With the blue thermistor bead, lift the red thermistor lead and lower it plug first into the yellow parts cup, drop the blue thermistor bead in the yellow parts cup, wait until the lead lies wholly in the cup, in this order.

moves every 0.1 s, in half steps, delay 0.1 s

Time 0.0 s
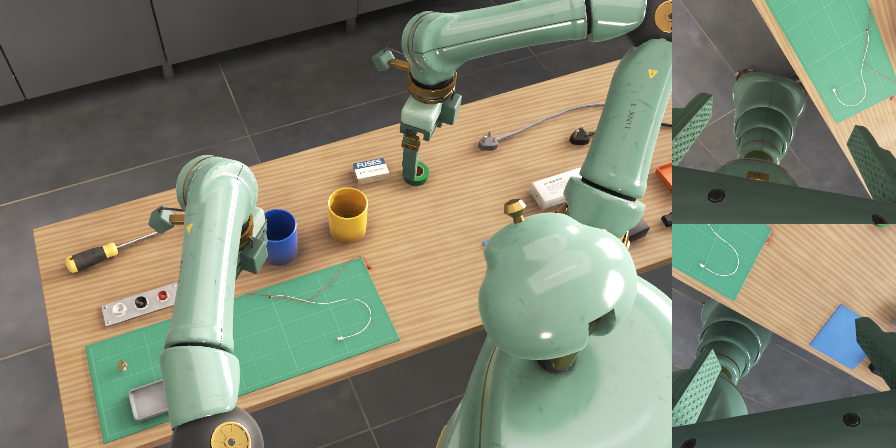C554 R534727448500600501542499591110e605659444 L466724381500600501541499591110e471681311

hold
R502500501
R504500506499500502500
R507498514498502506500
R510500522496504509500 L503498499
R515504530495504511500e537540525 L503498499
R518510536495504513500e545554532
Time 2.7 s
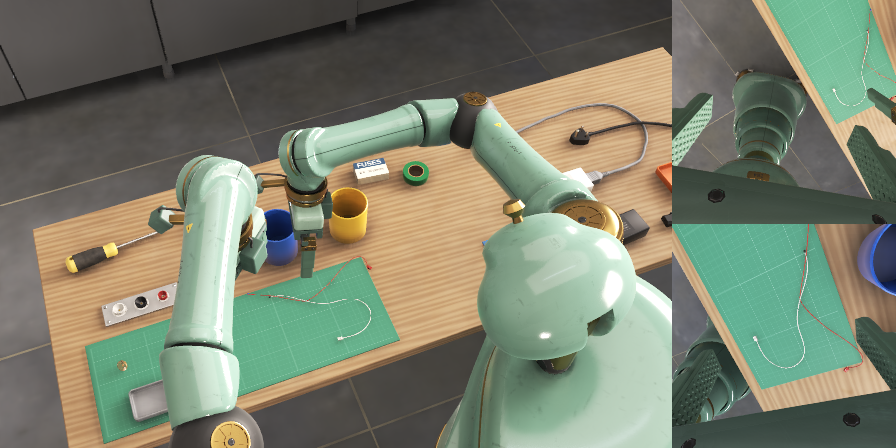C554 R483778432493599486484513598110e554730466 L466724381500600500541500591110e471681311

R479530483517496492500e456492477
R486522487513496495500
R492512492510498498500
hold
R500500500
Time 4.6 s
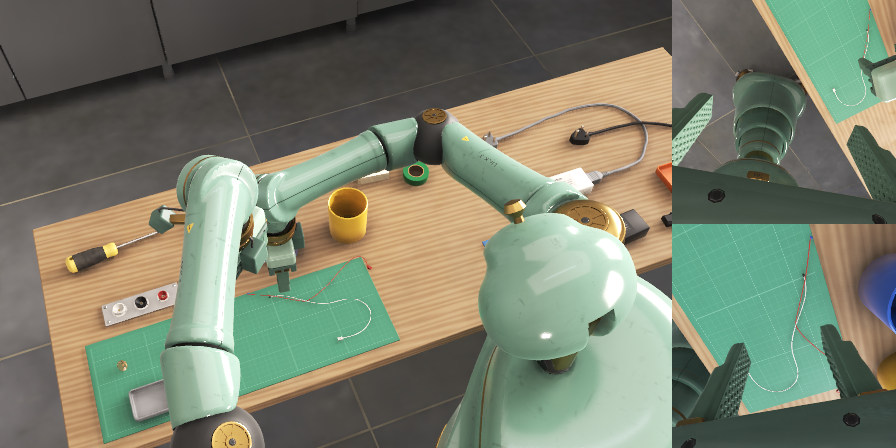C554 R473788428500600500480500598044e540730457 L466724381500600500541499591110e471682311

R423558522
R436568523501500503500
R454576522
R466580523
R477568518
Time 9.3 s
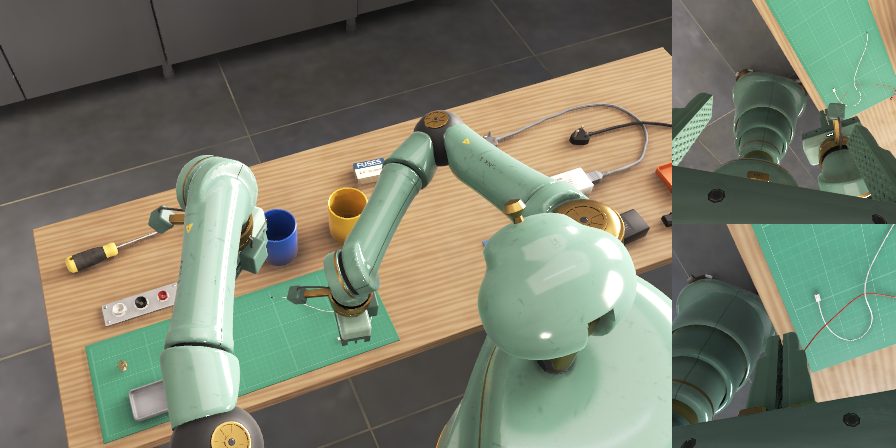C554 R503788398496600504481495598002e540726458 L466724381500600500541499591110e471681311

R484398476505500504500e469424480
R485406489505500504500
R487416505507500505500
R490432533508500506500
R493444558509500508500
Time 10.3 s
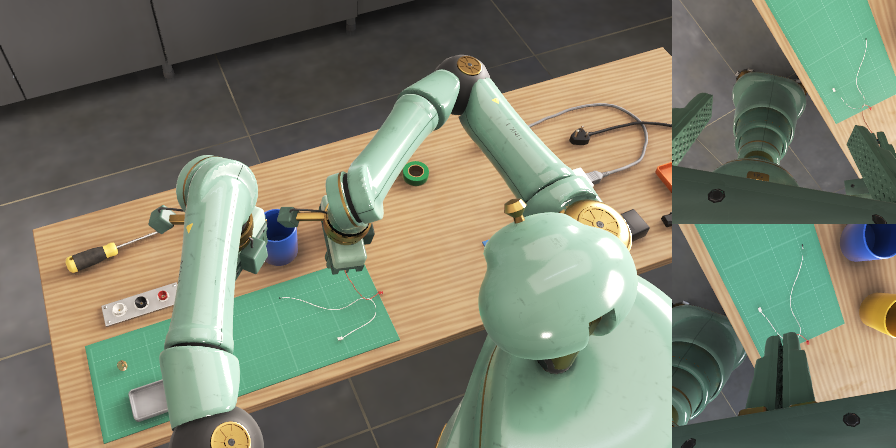C554 R497755418482597518482479596002e553707465 L466724381500600501541499591110e471682311

R493470553509500508500
R498460530508500508500
R499452513507500505500
R500444504505500504500
R501438503505500504500
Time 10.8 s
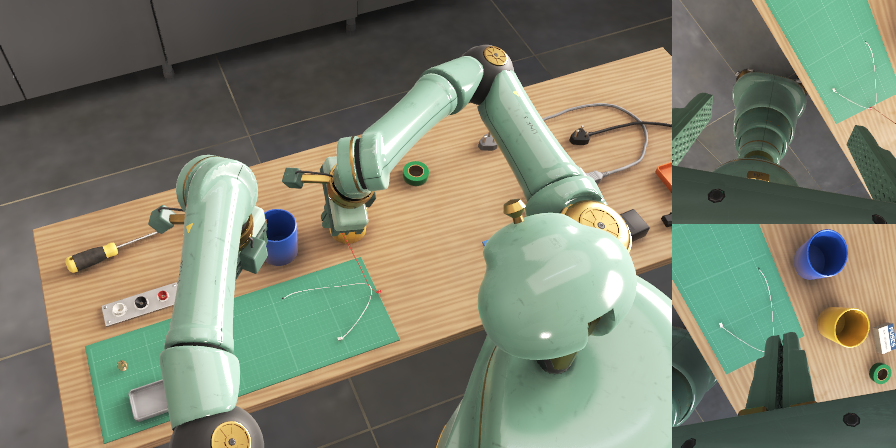C554 R495747428476594525484471594002e558704467 L466724381500600501541499591110e471682311

R503430508507500505500
R505424515507500505500
R505424524507500505500
R507428535505500504500
R508446547503500503500
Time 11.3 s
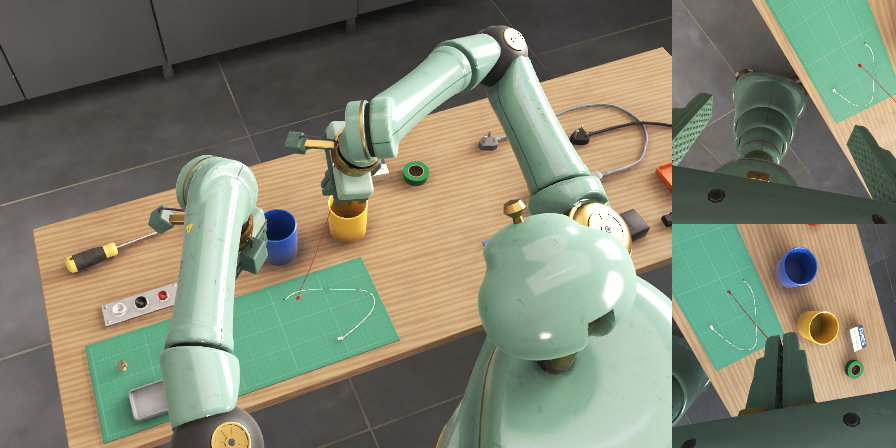C554 R496728432471591529485466593002e562694466 L466724381500600501541499591110e471682311

R509464556503500503500e529512512
R511482567
R512494575
R512498579
R512498579
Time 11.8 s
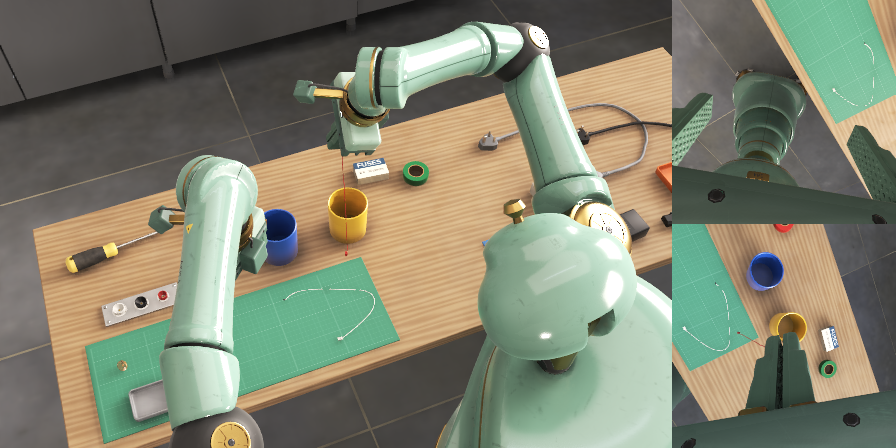C554 R498720448470590531485464592002e571696469 L466724381500600501541499591110e471681311

R511498576
R510498574
R510498565
R509498556
R507498544
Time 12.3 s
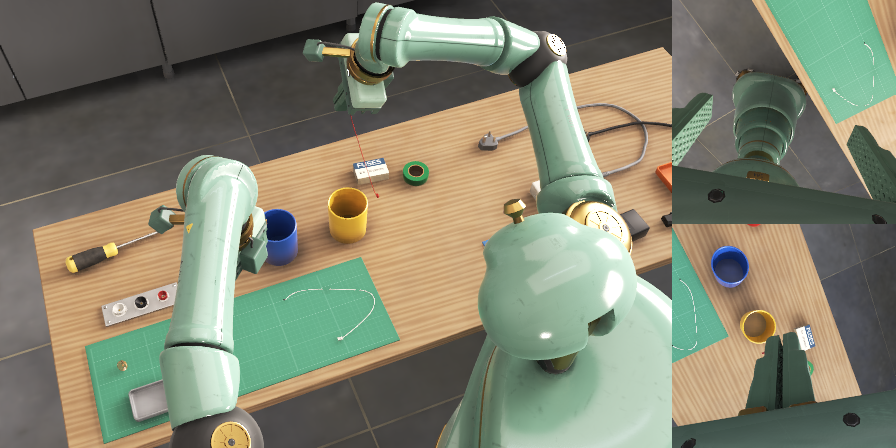C554 R501720469470590531486464592002e580703472 L466724381500600501541499591110e471681311

R506498533
R503498523
R503498514
R501498507
hold
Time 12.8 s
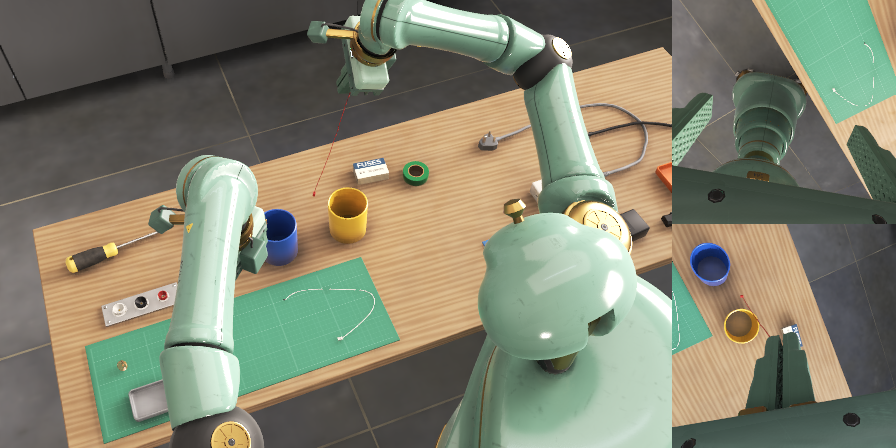C554 R502720476470590531486464592002e581704472 L466724381500600501541499591110e471681311

hold
hold
hold
hold
hold
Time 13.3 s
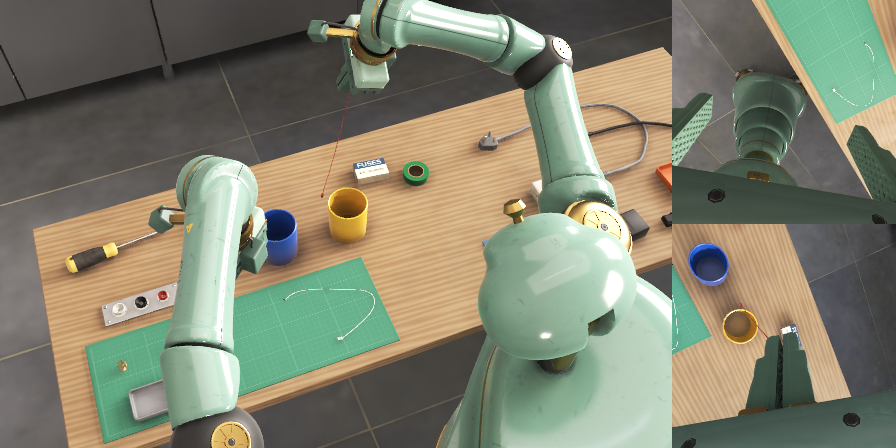C554 R502720477470590531486463592002e581704472 L466724381500600500541499591110e471681311

hold
hold
hold
hold
hold
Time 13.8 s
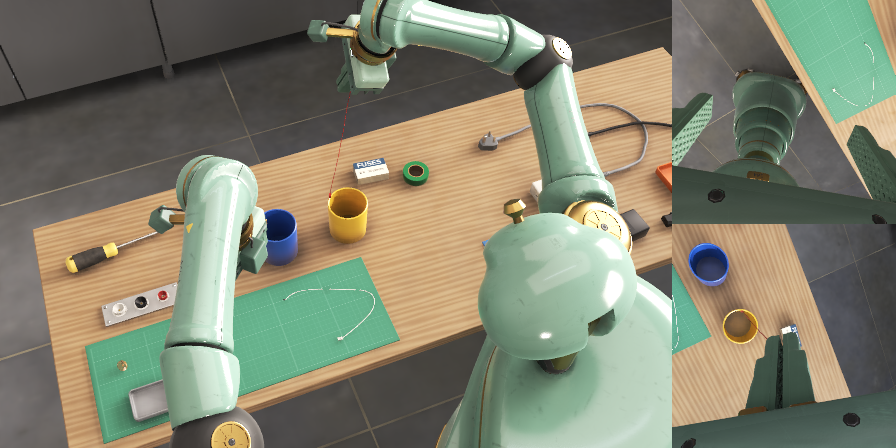C554 R502720477470590531486463592002e581704472 L466724381500600500541499591110e471681311

hold
hold
hold
hold
hold
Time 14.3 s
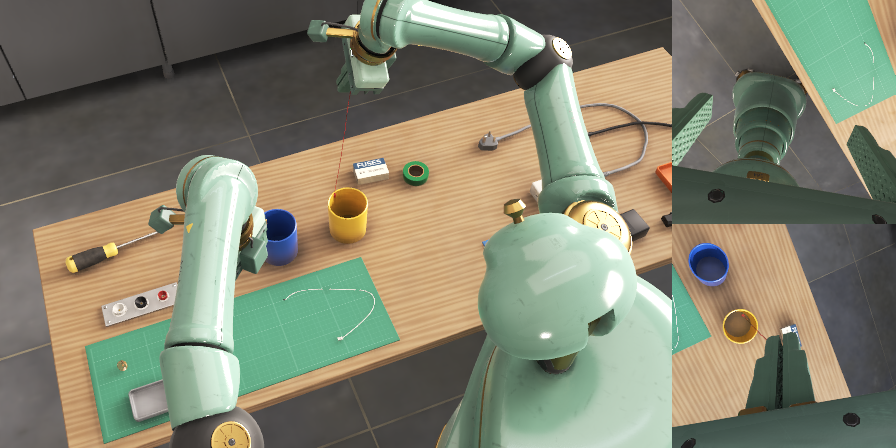C554 R502720477470590531486463592002e581704472 L466724381500600500541499591110e471681311

hold
hold
hold
hold
hold
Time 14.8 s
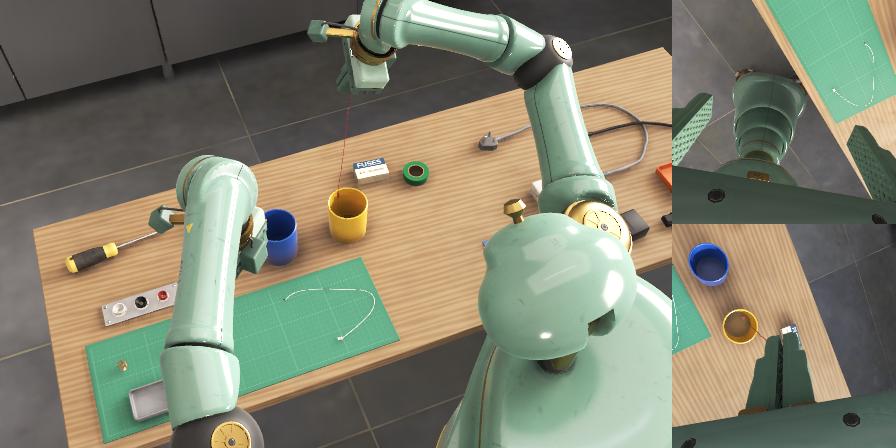C554 R502720477470590531486463592002e581704472 L466724381500600500541499591110e471681311

hold
hold
hold
hold
hold
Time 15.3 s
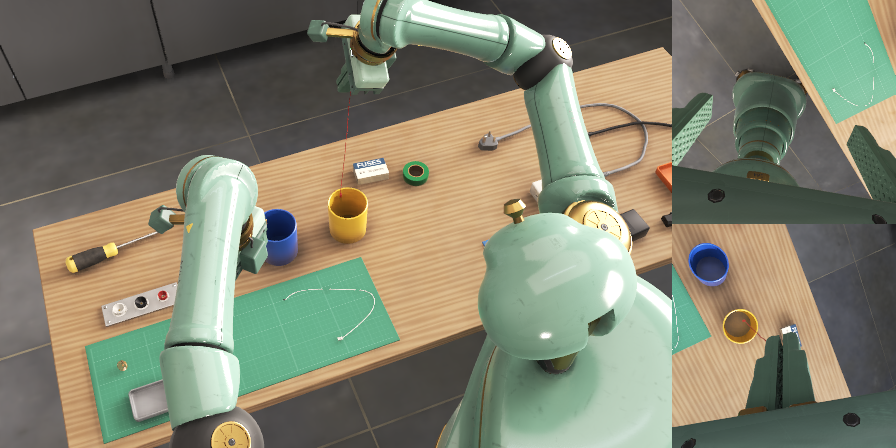C554 R502720477470590531486463592002e581704472 L466724381500600500541499591110e471681311

hold
hold
hold
hold
hold
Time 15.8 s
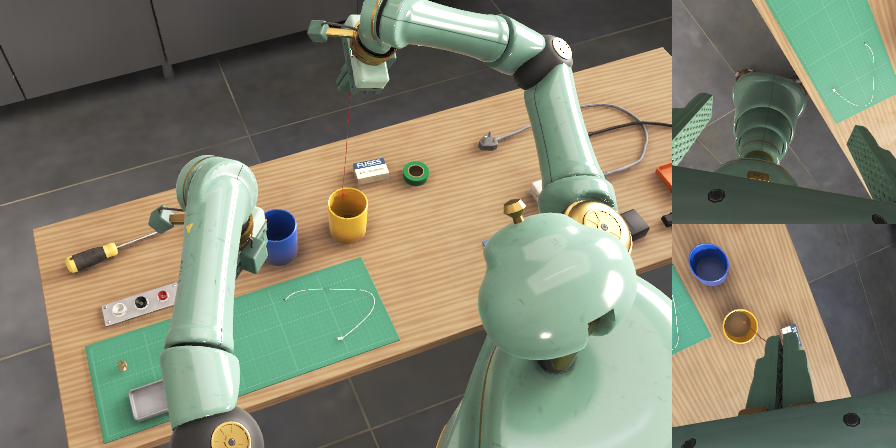C554 R502720477470590531486463592002e581704472 L466724381500600500541499591110e471681311

hold
hold
hold
hold
hold
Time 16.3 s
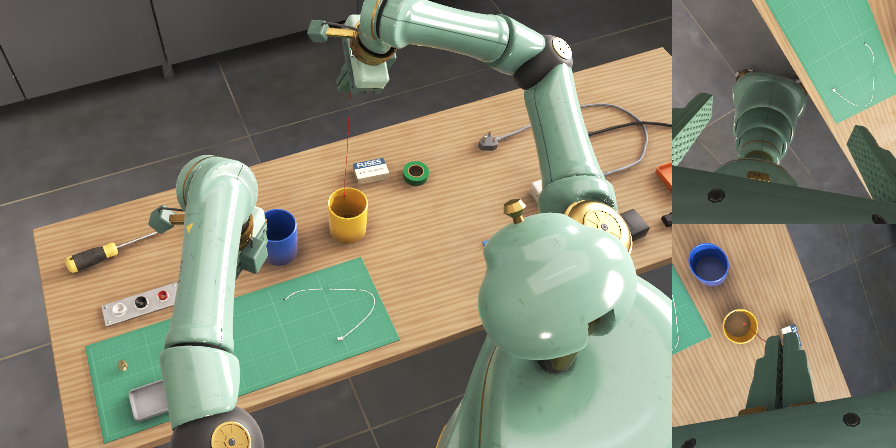C554 R502720477470590531486463592002e581704472 L466724381500600500541499591110e471681311

hold
hold
hold
hold
hold
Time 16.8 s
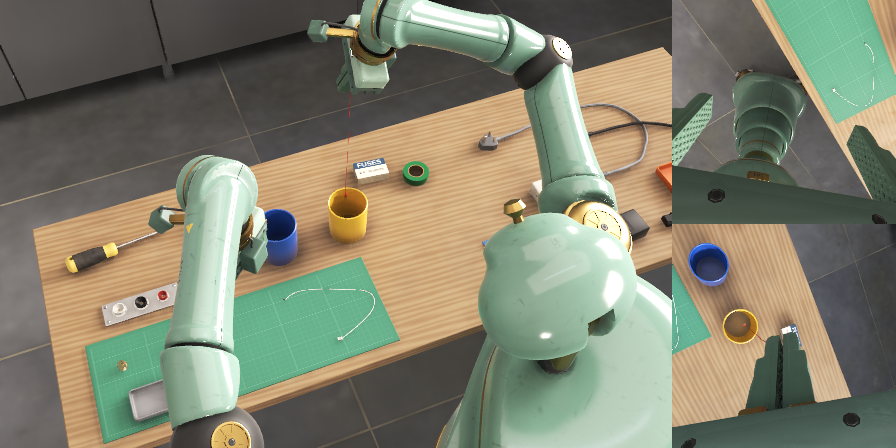C554 R502720477470590531486463592002e581704472 L466724381500600500541499591110e471681311

hold
hold
R503508499498500499500
R501520498496500498500
R501536498493500495500
R501550498491500492500
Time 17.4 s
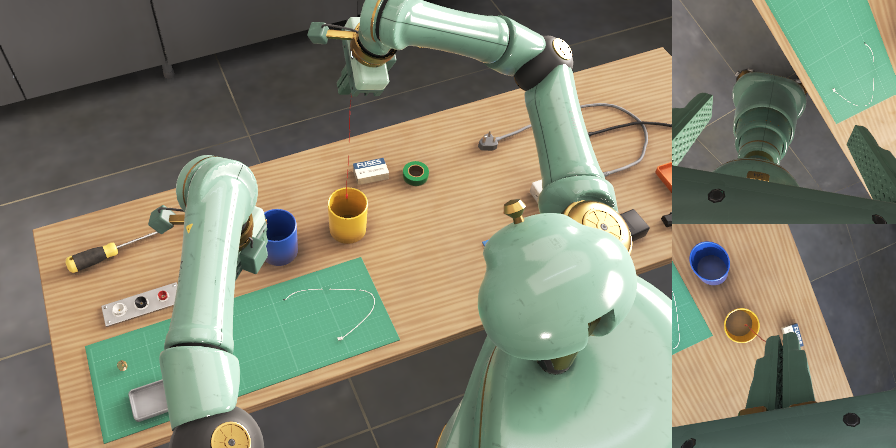C554 R502722476470591530486465592002e581705472 L466724381500600501541499591110e471681311

R501564498488500488500
R501572498486500487500
R499568497488500488500
R501562498489500491500
R502552496491498492500
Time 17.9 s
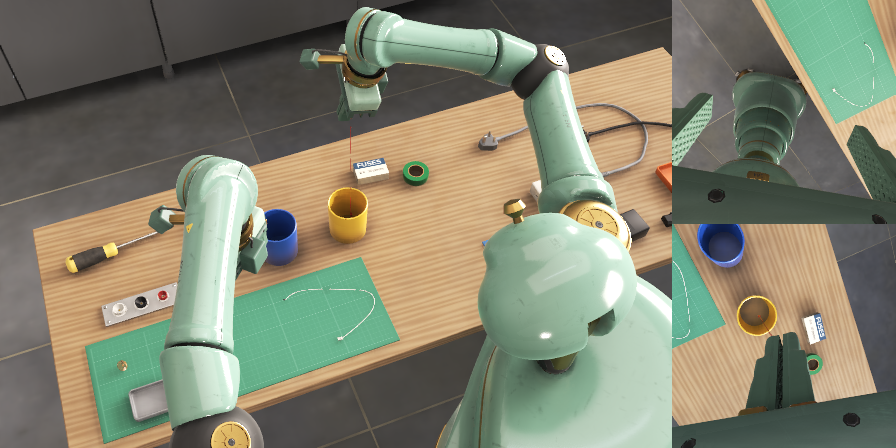C554 R502738476480596520483476596002e581710473 L466724381500600501541499591110e471681311

R502542496493500495500
R501532498497500497500
R502528501497500497500
R502526501
R501526498496500498500
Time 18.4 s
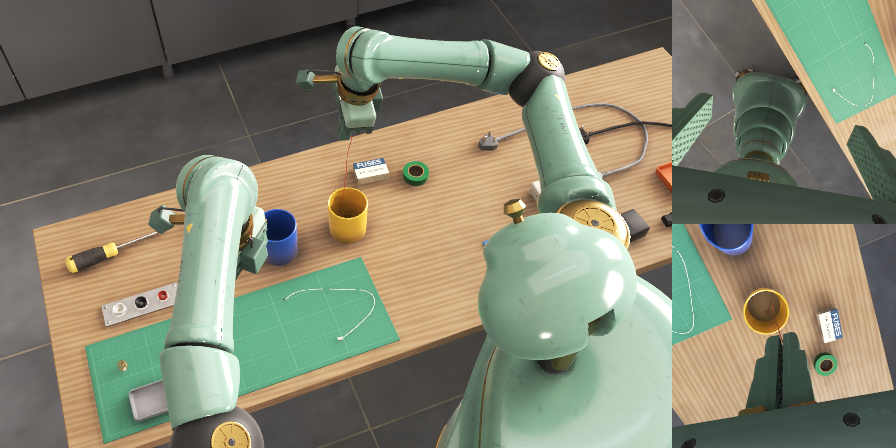C554 R503750476485598514481483597002e581715473 L466724381500600501541499591110e471681311

R501528498497500497500
R500526500
R500526500499500497500
R503526499496500498500
R501526498496500498500
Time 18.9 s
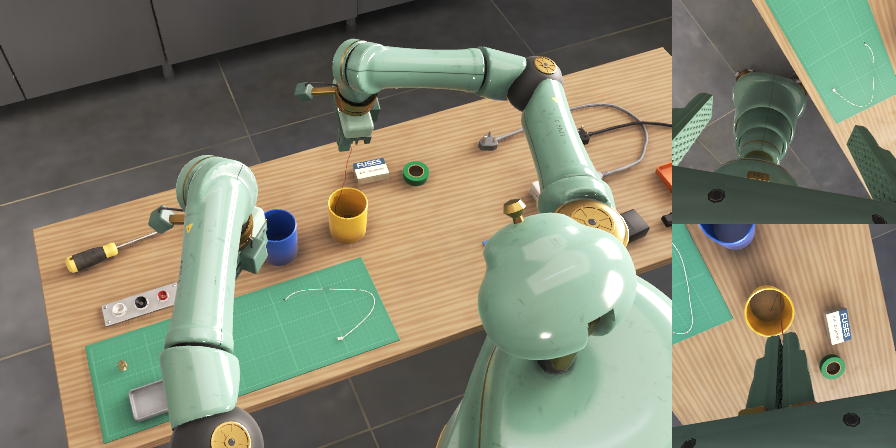C554 R502758476487598512481485597002e581717473 L466724381500600501541499591110e471681311

R503526499497500497500
R500526500
R500528500498500499500
R501526498496500498500
R503526499497500497500
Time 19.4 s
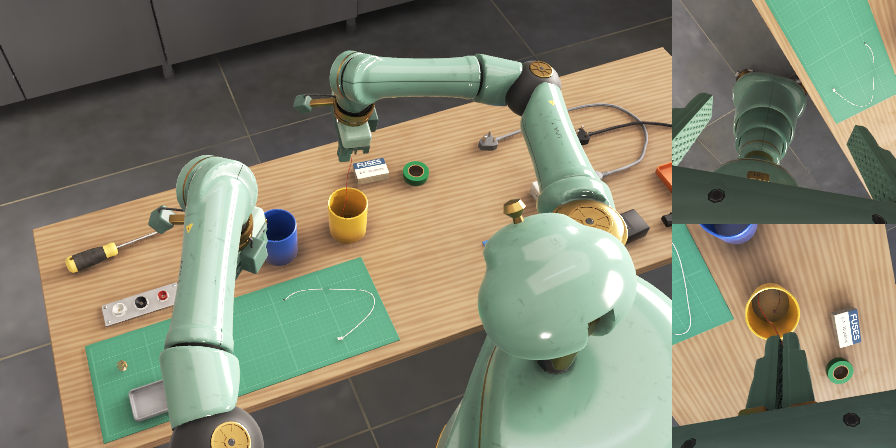C554 R503764476489599510481488597002e580719473 L466724381500600501541499591110e471681311

R500526500497500497500
R500528500
R501528498499500497500
R503526499497500497500
R501526498
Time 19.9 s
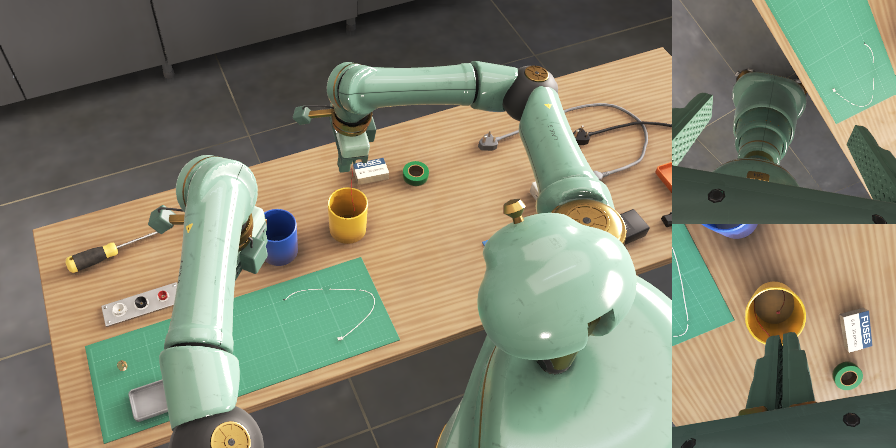C554 R503772476492599508480491598002e579722473 L466724381500600500541499591110e471681311

R500526500496500498500
R502528501
R503528499497500497500
R503526499
R501526498497500497500
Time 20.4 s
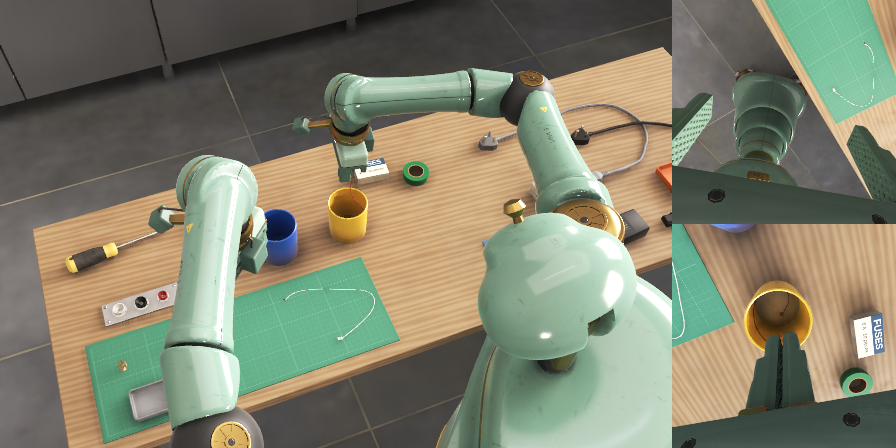C554 R503780476495600504480495598002e578725473 L466724381500600501541499591110e471681311

R500526500
R500526500498500499500
R501528498496500498500
R501526498497500497500
R500526500
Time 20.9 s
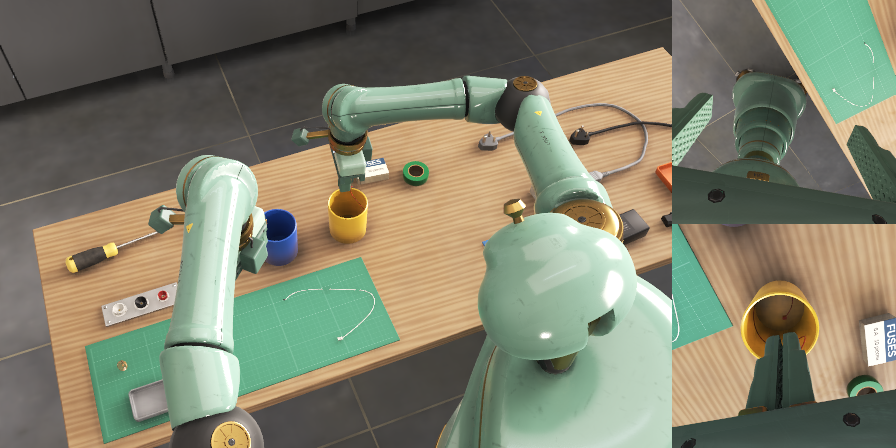C554 R503788476497600502480498598002e577728472 L466724381500600501541499591110e471681311

R500526500499500497500
R501524498496500498500
R502520501
R502512501498500499500
R500506500
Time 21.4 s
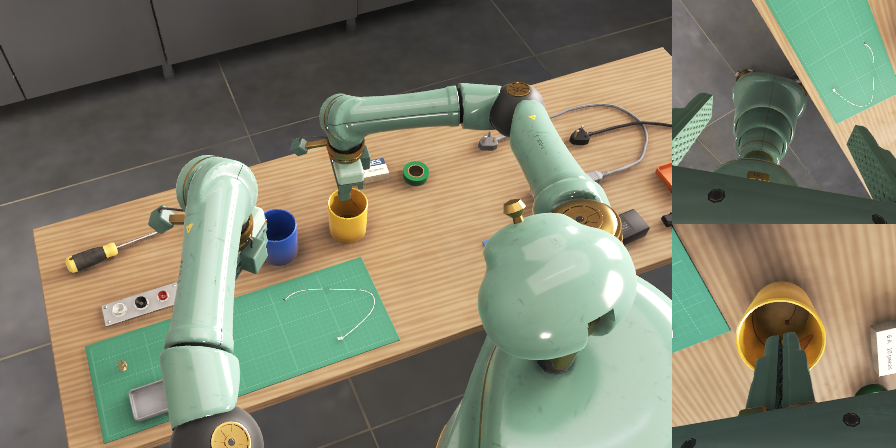C554 R503794476499600500480500598002e576730472 L466724381500600501541499591110e471681311

R501504498
hold
hold
hold
R500498500
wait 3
